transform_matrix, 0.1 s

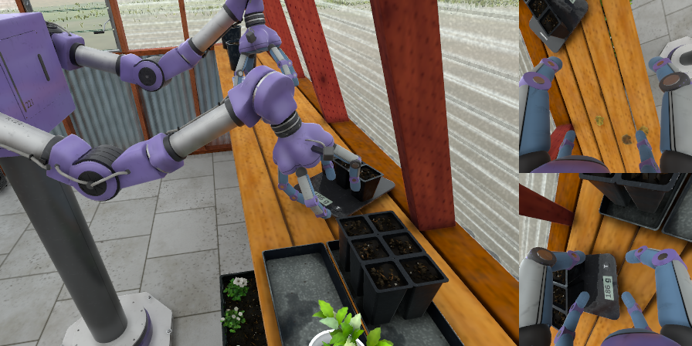R 850 -347 1053, 48 -4 -88, -81 36 -46, 104, tips 0 -62 178, 62 0 179, 0 62 178, -62 0 179. L 758 54 1176, 14 -27 -95, -86 -52 2, 195, tips 0 110 179, 110 0 179, 0 -110 179, -110 0 179. Camera 669 -940 1484, 4 85 -53, 100 -8 -4
right matrix: -0.331 -0.812 0.481 0.850 -0.933 0.357 -0.040 -0.347 -0.139 -0.462 -0.876 1.053; gripper: 0.104; thumb: 0.000 -0.062 0.178; index: 0.062 0.000 0.179; middle: 0.000 0.062 0.178; ring: -0.062 0.000 0.179
left matrix: 0.496 -0.857 0.142 0.758 -0.815 -0.516 -0.266 0.054 0.301 0.016 -0.954 1.176; gripper: 0.195; thumb: 0.000 0.110 0.179; index: 0.110 0.000 0.179; middle: 0.000 -0.110 0.179; ring: -0.110 0.000 0.179

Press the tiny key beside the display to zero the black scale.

right matrix: -0.330 -0.813 0.479 0.847 -0.935 0.350 -0.050 -0.351 -0.127 -0.465 -0.876 1.048
left matrix: 0.496 -0.857 0.143 0.758 -0.815 -0.516 -0.265 0.054 0.300 0.015 -0.954 1.176
